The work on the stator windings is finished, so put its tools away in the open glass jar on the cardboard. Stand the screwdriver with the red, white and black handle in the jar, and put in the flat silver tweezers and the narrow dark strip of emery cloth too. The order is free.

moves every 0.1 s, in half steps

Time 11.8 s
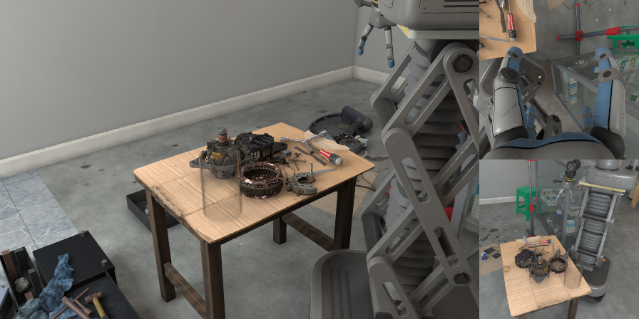C528 R593569532530590531594479472126t500427623i572500623m500572623r428500623e572450526

R500498500
R500502500
R502512500e500512500
R502524498e502524500
R500536498e500538498
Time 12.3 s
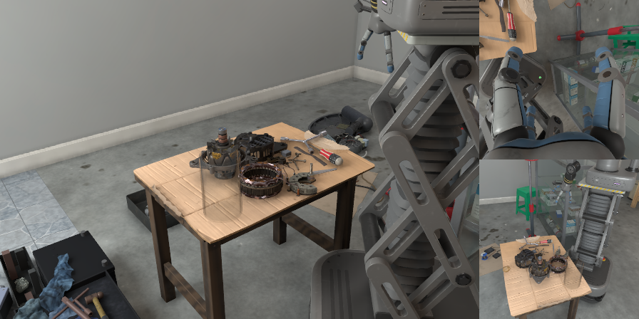C528 R593573532530590531594479472126t500427623i572500623m500572623r428500623e572454526

R500542500e500544500
R500550500e499552504
R502544500e500546502
R502538500e500540500
R500536500e500538500
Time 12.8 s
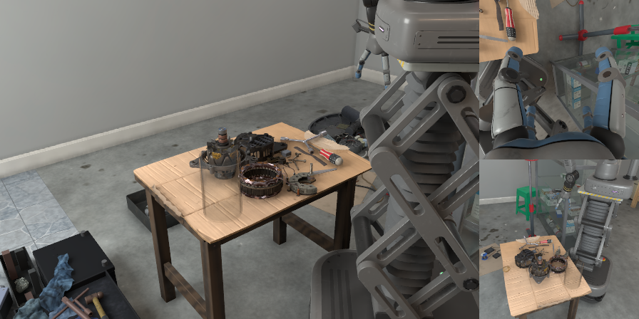C528 R593586532530590531594479472126t500427623i572500623m500572623r428500623e572466526

R500536498e500536500
R500538498e500540500
R502536500e500538498
R502536500e500536498
R500540500e500542500
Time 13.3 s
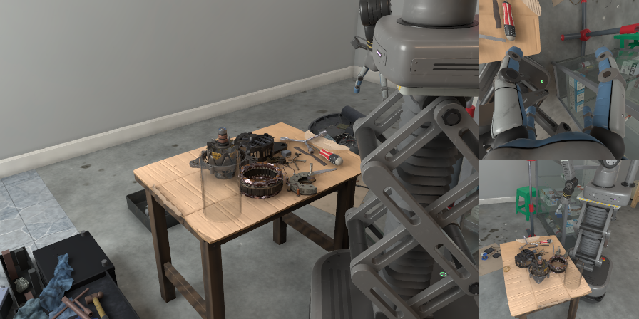C528 R593597532530590531594479472126t500427623i572500623m500572623r428500623e572477526

R500540500e500540500
R500540500e500540500
R502538498e500538498
R500538498e500540500
R500538500e500538500
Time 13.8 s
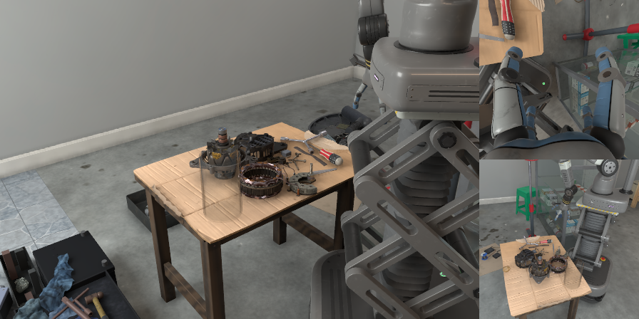C528 R593608532530590531594479472126t500427623i572500623m500572623r428500623e572488526

R500530500e501530496
R502520500e503520494
hold
hold
R500500500
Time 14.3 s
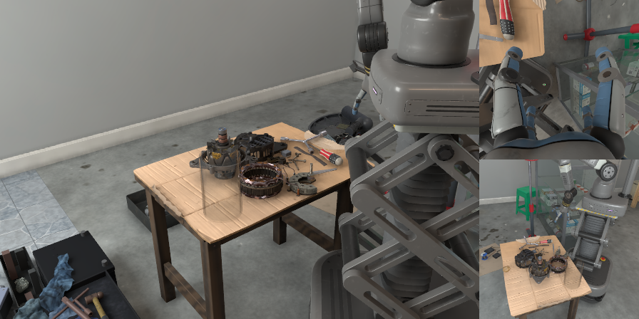C528 R593611532530590531594479472126t500427623i572500623m500572623r428500623e572492525

hold
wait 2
Ri504500498r496500498
Ri511500494r489500494
Ri517500490r483500490
Ri516500491r484500491
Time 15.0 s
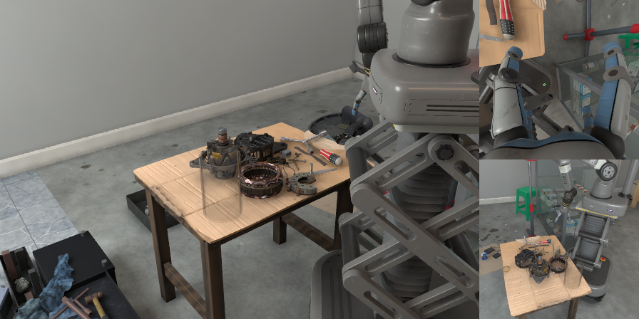C528 R593611532530590531594479472126t500427623i584500617m500572623r416500617e572493526

Ri512500492r488500492
Ri508500494r492500494
Ri505500496r495500496
Ri506500495r494500495
R500500500500498500500t500504500i504500496m500496500r496500496
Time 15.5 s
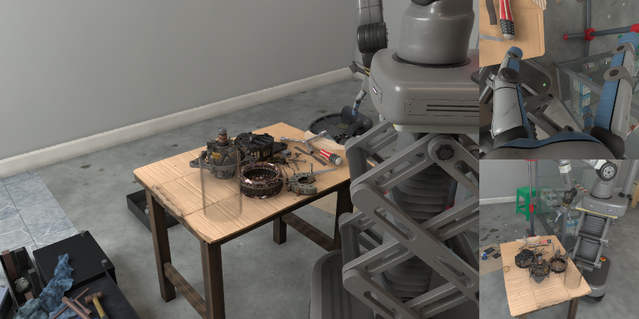C528 R593611532530590531594479472126t500428623i595500610m500572623r405500610e572493526

R494502501496488499500t500512500m500488500
R485504503492476498500t500512500
R478508506488464498500t500510499m500490499
R475510505486456497500t500507500m500490500
R470510507486448497500t500505500m500489500
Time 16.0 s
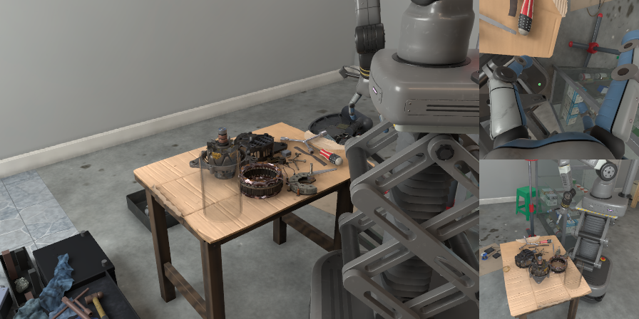C528 R587614533522593531597475504100t500443623i596500608m500556623r404500608e571493526

R466510506484442497500t500505500m500488500
R467510504484438497500t500506500m500489500
R469510504486438497500t500507500m500489496
R471510505489438496500t500508500m500488493
R471510503489436496500t500508500m500487489
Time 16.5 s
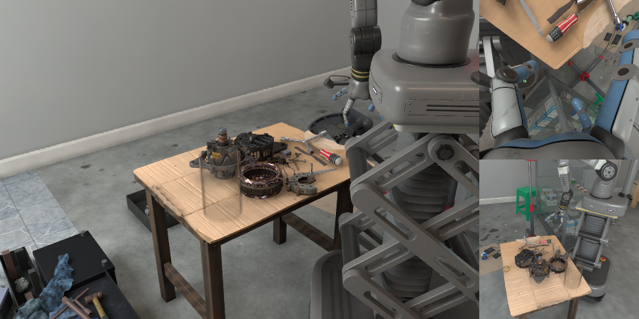C528 R578617534510596528577475559072t500453623i596500608m500538619r404500608e570494526

R471510501489436496500t500508498m500488491
R471510501489438496500t500507496m500489494
R474510499491438496500t500509493m500489498
R476510499491438496500t500512489m500494499
R476514499491436494500t500512492m500495500
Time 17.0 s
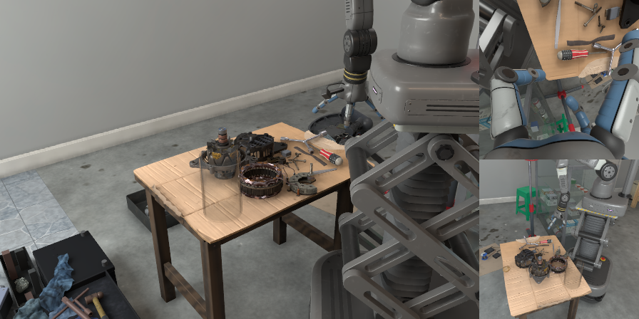C528 R570620534500598521529480594042t500468614i596500608m500523611r404500608e569496526

R478516500491436494500t500509495m500495500
R480520500491436496500t500506499
R482526501491438496500t500505500
R483544503489444494500t500505500
R485564505487450493500t500503499m500499499
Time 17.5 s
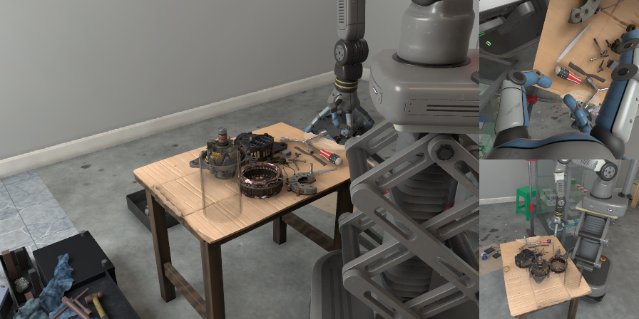C528 R565630534497599510473489596028t500478612i596500608m500519611r404500608e567503528

R491576504485470495500t500504498i499500501m500495497r501500501
R498578502487490495500t500500499i501500500m500499499r499500500
R502572498491498496500t500502499i499500501m500496498r501500501
R503560496494500497500t500502501i501500500m500502501r499500500
R502546498t500501500i499500501m500499500r501500501
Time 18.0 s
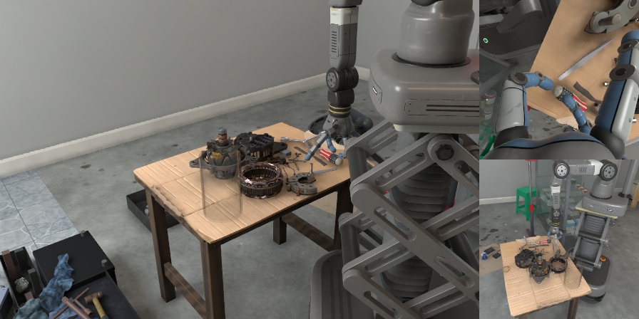C528 R564649534500600500464500593022t500481610i596500609m500516610r404500609e566522530

R500532498498502500500t500501501i501500500m500503502r499500500
R500516500
Rm500502501
hold
R502498498
hold
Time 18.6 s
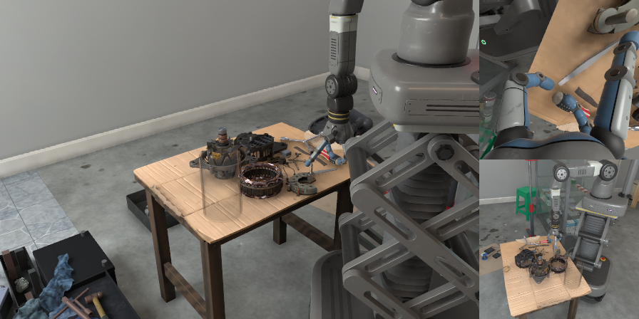C528 R564652534500600500464501593024t500481611i595500610m500518611r405500610e566527530

hold
R500502502i502500498r498500498
R498506502
R498508502500502500500
R497510504
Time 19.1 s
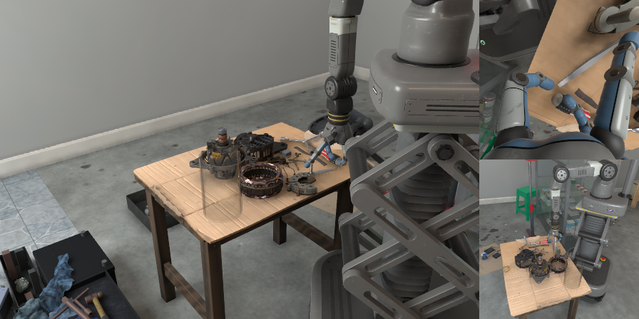C528 R564654534500600499465501594024t500481611i595500610m500518611r405500610e566528530

R497510504502502500500
R498508502
R497508504500502500500
R497508504
R497510504500502500500
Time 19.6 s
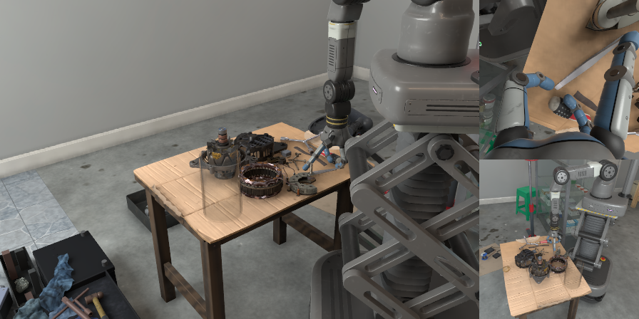C528 R563656535500600500466500594024t500481611i595500610m500518611r405500610e566531529

R497510504500504500500
R497508504
R498508502
R500508502500502500500
R499508504
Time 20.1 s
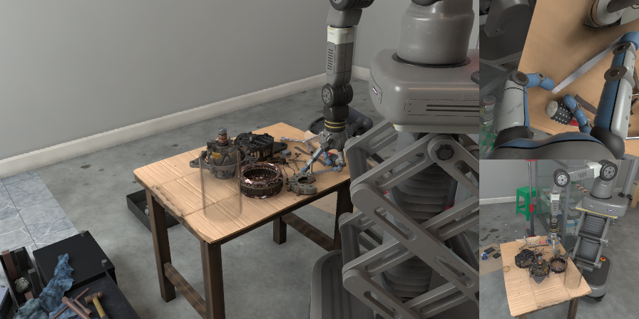C528 R562659536500600500469501595024t500481611i595500610m500518611r405500610e566534529

R500508502
R500508500
R500508498
R500508498
R500498500
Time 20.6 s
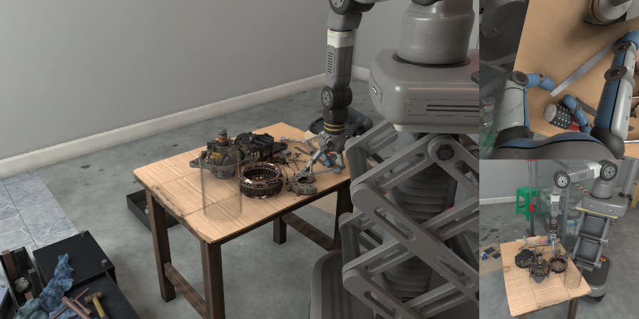C528 R562661536500600500469500595023t500482610i595500609m500518610r405500610e566537528

hold
Ri502500498
Ri503500497
Ri502500498
hold
Rt500505500i501500499m500496500
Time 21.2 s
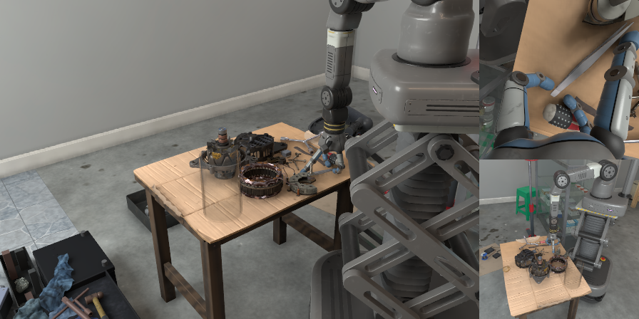C528 R562661536500600500469500595023t500482611i595500610m500518611r405500610e566536528

hold
R500500498m500495500
Rt500504500m500496500
Rt500504500m500496500
Rt500504500m500496500
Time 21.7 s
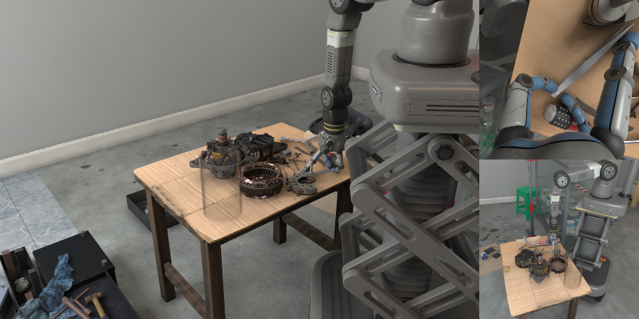C528 R562661536500600500469500595010t500489611i595500610m500512610r405500610e566536528

Rt500504500m500496500
Rt500504501m500496501
Rt500504501m500496501
Rt500501499m500498499r499500499
Rt500503496i499500501m500495495r501500501
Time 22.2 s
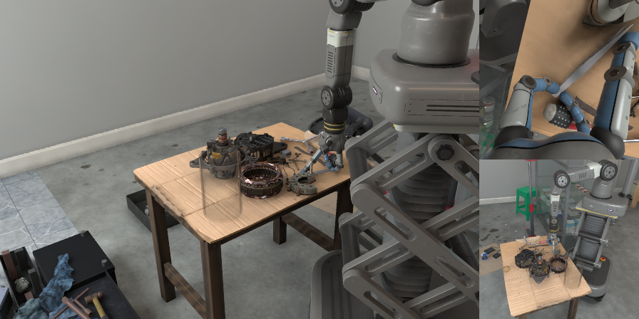C528 R562661536500600500469500595005t500491612i594500610m500510612r405500610e566536528

Ri496500503r504500503
Rt500505497i495500504m500493496r505500504
Ri495500504r505500504
hold
Ri495500504r505500504
hold
R502496500
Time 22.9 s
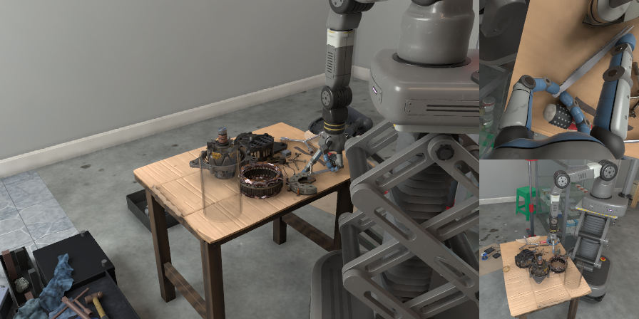C528 R562661536500600500469500595005t500491611i592500612m500510611r409500613e566536528

R502484500
R500470500
R500452500
R500436500
R502420500
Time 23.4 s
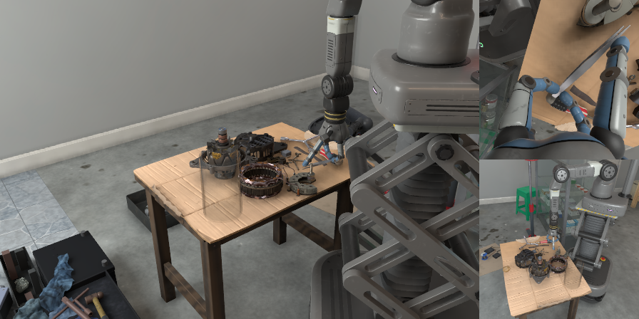C528 R562651536500600500469500595005t500491612i588500615m500510611r412500616e565526530

R500408498500498500500
R493398497502494502500
R483398495506486503500
R467402490511474506500
R456412485517462509500
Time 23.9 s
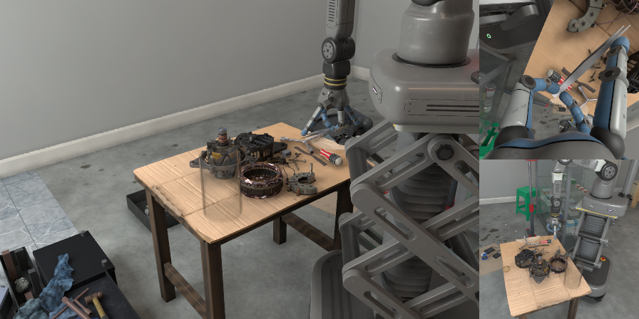C528 R558625535497600505459494591005t500491612i588500615m500510612r412500616e563500525

R448428484519456510500
R446442484521454508500
R444450483523452508500
R444454483522452510500
R446456484520454510500
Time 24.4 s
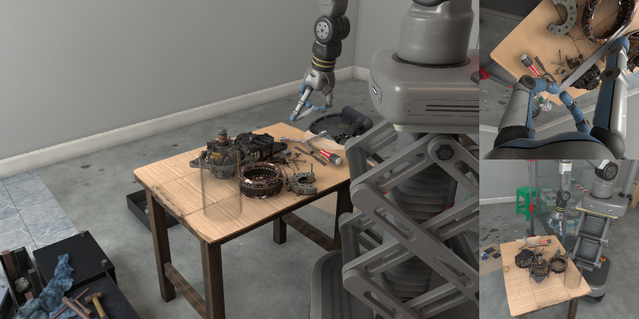C528 R543609531484596521426474562005t500491612i588500615m500510612r412500616e557486514

R446458484521454508500
R446460484523454506500
R446462482523454506500
R445462477524454505500
R446464473524454505500
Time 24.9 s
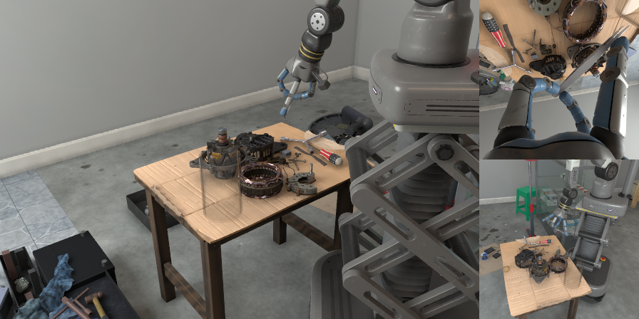C528 R527599526467590530410461519005t500491612i588500615m500510612r412500616e552479503

R446470471522454502500
R447472469520452502500
R447476467520452500500
R448478464520452500500
R447482459521452498500
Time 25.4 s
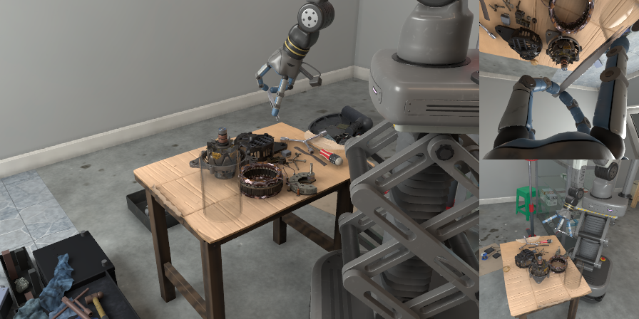C528 R512592517453583530412462470005t500491612i588500615m500510612r412500616e548476494

R447486455519452497500
R448488451517452495500
R449492447518452493500
R449494446518450493500
R449496446518452493500
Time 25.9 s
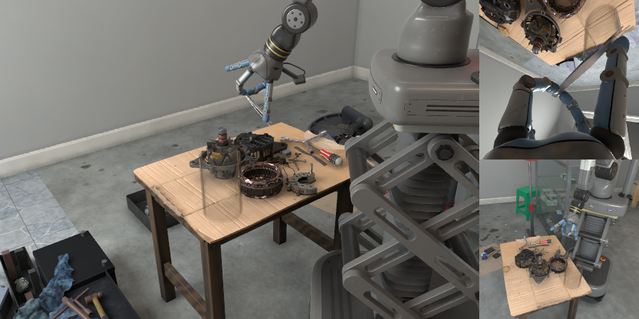C528 R497589503446581522434475429005t500491612i588500615m500510612r412500616e544476485

R450498444518452493500
R450498444518452491500
R451498446516454491500
R456496453514458492500
R463496458513464494500
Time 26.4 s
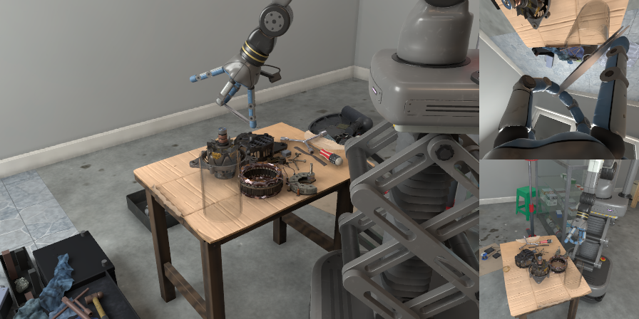C528 R484589488446583511469493405005t500491612i588500615m500510612r412500616e540478477

R471498468511472496500
R478498475507480497500
R487498483504486499500
hold
R500496498500498500500
